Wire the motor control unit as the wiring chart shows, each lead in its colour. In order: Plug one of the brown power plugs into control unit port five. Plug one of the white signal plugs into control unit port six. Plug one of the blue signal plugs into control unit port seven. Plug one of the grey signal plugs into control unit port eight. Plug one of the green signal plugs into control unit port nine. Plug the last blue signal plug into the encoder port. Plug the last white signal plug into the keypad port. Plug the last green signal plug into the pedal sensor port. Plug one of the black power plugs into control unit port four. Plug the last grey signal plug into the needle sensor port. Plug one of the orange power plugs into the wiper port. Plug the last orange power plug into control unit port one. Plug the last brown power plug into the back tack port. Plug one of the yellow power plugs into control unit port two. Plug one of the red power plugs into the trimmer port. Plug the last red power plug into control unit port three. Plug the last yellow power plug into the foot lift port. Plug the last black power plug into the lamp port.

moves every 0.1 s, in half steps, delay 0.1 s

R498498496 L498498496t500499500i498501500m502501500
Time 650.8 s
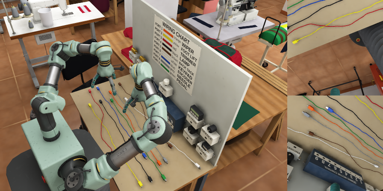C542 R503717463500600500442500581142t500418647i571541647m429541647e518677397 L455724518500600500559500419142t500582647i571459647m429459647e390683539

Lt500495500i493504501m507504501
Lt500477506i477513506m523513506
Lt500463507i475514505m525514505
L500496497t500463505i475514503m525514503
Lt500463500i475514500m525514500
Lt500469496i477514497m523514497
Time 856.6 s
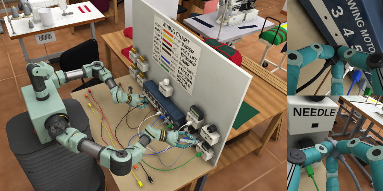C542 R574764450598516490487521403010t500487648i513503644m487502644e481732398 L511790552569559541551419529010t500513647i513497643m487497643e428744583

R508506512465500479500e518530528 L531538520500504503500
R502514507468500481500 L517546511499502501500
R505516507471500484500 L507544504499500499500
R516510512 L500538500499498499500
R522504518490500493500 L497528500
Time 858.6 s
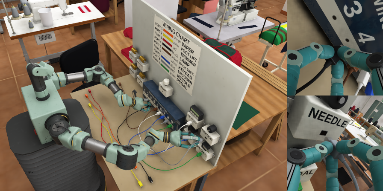C542 R581766454599499488488498401010t500487648i513503644m487502644e487737407 L517802555569560541552420529010t500513647i513497643m487497643e428752581

R514496508493498499500 L517494508500496500500
R510496510 L514496505500498500500
R505496507 L509498505
R503496506 L507498507
R503496503 L507496507
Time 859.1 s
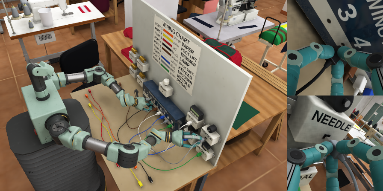C542 R584766455599498489489494401010t500487648i513503644m487502644e488737410 L520802556568560542552420530010t500513647i513497643m487497643e430752579

R504496504 L509496508
R506496505
R505496507 L505498507
R507498507
R507498507
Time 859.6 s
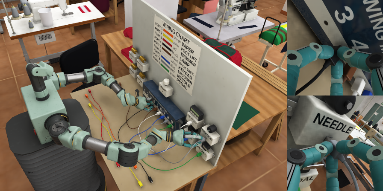C542 R585766456599498489489494401010t500488648i513503644m487502644e488737411 L521801557568560542552420530010t500512647i513496643m488496643e430752579

hold
R504496504t500498498
Rt500496496
Rt500496495
hold
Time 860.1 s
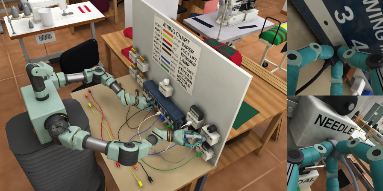C542 R586766456599498489489494401011t500486646i513503644m487502644e489737412 L521801557568560542552420530010t500512647i513496643m488496643e430752579

Rt500501501
Rt500502503 Lt500496500
Lt500494500
Lt500493500
Lt500492498
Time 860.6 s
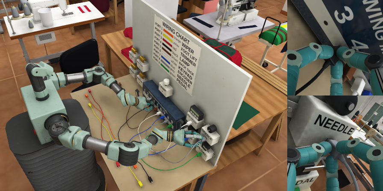C542 R586766456599498489489494401011t500486646i513503644m487502644e489737412 L521801557568560542552420530009t500511647i513496643m488495643e430752579

hold
Lt500493495i476507485
hold
hold
hold
Lt500501500
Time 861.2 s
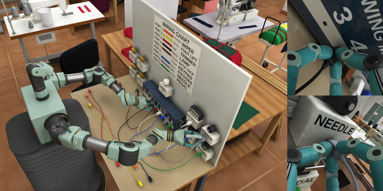C542 R586766456599498489489494401011t500486646i513503644m487502644e489737412 L521801557568560542552420530009t500509647i513495643m488494643e430752579

hold
Lt500501500
hold
Lt500498499
Lt500497499
L503498506
hold
L509498508501500499500
L512500511
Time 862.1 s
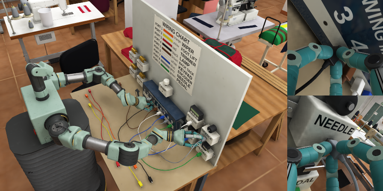C542 R586766456599498489489494401011t500486646i513503644m487502644e489737412 L521801557568560542552420530009t500511647i513495643m488495643e430752579

hold
hold
L507500510
hold
hold
R504496504 L507500510501500496500
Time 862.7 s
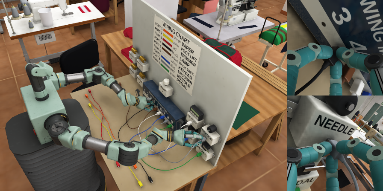C542 R586766456599498489489494401011t500486646i513503644m487502644e489737412 L522801557568560542552420530009t500510647i514495643m488494642e430752578

R510496507 L510502510503500494500
R514496508501498499500 L513502512503500494500
R517496511 L516502515
R519496512 L520502516
R520496513 L519502515
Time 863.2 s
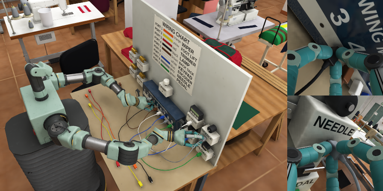C542 R587766456599498489489495401011t500486646i513503644m487502643e489737413 L523801558570558542550418529009t500510647i514495643m488494642e430753578

Rt500501501 L515502514
hold
Rt500502501 L509502511
L503502508
R509496505 L500500506
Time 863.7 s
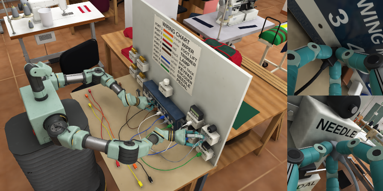C542 R588766457599498489489495401010t500487647i513503644m487502643e490738415 L523801558570558542550418529009t500510646i514495643m488494642e430753578

R504496501t500500499 L497500503
R500496500
R496496499
hold
hold
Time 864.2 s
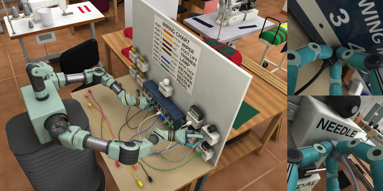C542 R587766457599497489489495401011t500486647i513503644m487502643e489737414 L523801558570558542550418529009t500510647i514495643m488494642e430753578

hold
Lt500505500i493501495m505500496
Lt500508500i510494498m490494498
Lt500511499
Lt500512500i510494497m490494497
Lt500512503i507496500m489493498
